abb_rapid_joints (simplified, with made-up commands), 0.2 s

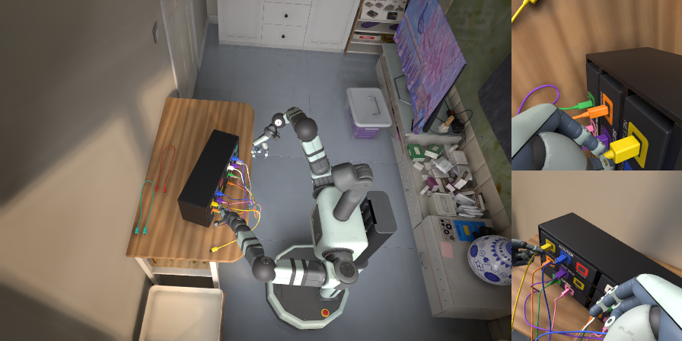R joints 157 6 -74 121 -72 -30 -3, 342 -374 325, -9 51 -85, 97 -17 -20, 21, tips 13 16 104, 13 63 105, 5 37 62, -8 34 56. L joints 100 2 59 86 11 9 112, 540 -193 178, 44 -90 0, -1 0 100, 0, tips 10 -35 104, 14 -42 105, 5 -37 53, -9 -35 47. Torso joints 713. Base. Camera 479 579 1658, -7 -55 -83, -100 4 5
T_ROB_R: MoveAbsJ [156.7,6.2,-74.3,120.6,-72.3,-30.0,-3.3], v10, fine, tool0;
T_ROB_R: g_MoveTo 21.3;
T_ROB_R: Set_thumb [12.5,15.9,104.4];
T_ROB_R: Set_index [12.7,62.8,105.3];
T_ROB_R: Set_middle [5.5,36.8,61.9];
T_ROB_R: Set_ring [-8.1,33.9,55.5];
T_ROB_L: MoveAbsJ [99.9,2.2,59.4,85.7,11.3,8.7,111.7], v10, fine, tool0;
T_ROB_L: g_MoveTo 0.0;
T_ROB_L: Set_thumb [9.7,-35.1,104.1];
T_ROB_L: Set_index [14.1,-42.3,105.1];
T_ROB_L: Set_middle [5.4,-37.4,52.7];
T_ROB_L: Set_ring [-8.6,-35.5,46.9];
Set_torso [712.7];
Set_base [0.0,0.0,0.0];

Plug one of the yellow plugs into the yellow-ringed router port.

T_ROB_R: MoveAbsJ [156.6,6.2,-74.1,120.4,-72.3,-29.9,-3.1], v10, fine, tool0;
T_ROB_R: Set_thumb [12.6,16.0,104.4];
T_ROB_R: Set_index [12.5,63.3,105.3];
T_ROB_R: Set_middle [5.5,36.9,61.5];
T_ROB_R: Set_ring [-8.0,33.7,55.2];
T_ROB_L: MoveAbsJ [99.7,2.1,59.4,85.2,10.9,9.4,111.5], v30, fine, tool0;
T_ROB_L: g_MoveTo 0.4;
T_ROB_L: Set_thumb [14.0,-49.0,98.8];
T_ROB_L: Set_index [16.7,-28.0,98.7];
T_ROB_L: Set_middle [5.4,-37.5,52.6];
T_ROB_L: Set_ring [-8.6,-35.5,46.8];
Set_base [0.3,-0.1,0.0];
